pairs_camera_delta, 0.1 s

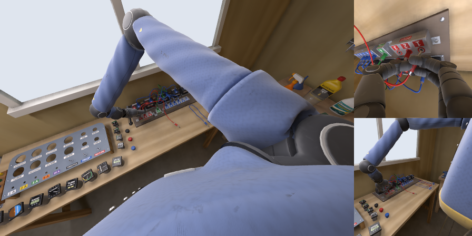R -298 -40 952, 24 -4 97, -96 12 24, 0, tips 0 -13 159, 15 0 158, -15 13 161. Base. Head -24 57. Camera 868, 0 -55 -84

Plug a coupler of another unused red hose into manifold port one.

position x=+0 y=+0 z=+9 thumb thumb_x=+0 thumb_y=+7 thumb_z=-4 index index_x=+0 index_y=-1 index_z=+0 middle middle_x=+0 middle_y=-9 middle_z=-5 | head pan=+0.1 tilt=+0.0
